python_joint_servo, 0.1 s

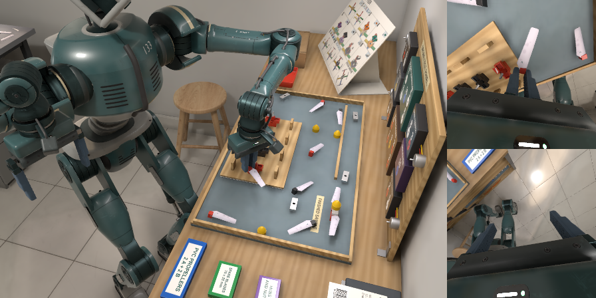R joints 133 78 -97 130 -60 110 -125, 280 -302 1059, 0 0 -100, 4 -100 0, 110. L joints 86 39 -91 110 90 -90 54, 401 135 859, -9 3 -100, -29 -96 0, 11. Torso joints 325. Base. Camera 910 -468 1589, -54 54 -65, 73 69 -3
right.servo_j([2.317, 1.354, -1.699, 2.271, -1.043, 1.914, -2.183])
right.gripper.move(0.110)
left.servo_j([1.499, 0.674, -1.595, 1.914, 1.569, -1.579, 0.949])
left.gripper.move(0.011)
torso.move(0.325)
base.move(0.000, 0.000, 0.000)

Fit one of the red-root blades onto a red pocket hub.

right.servo_j([2.317, 1.354, -1.700, 2.271, -1.044, 1.914, -2.184])
left.servo_j([1.507, 0.794, -1.563, 2.004, 1.558, -1.570, 1.339])
left.gripper.move(0.000)
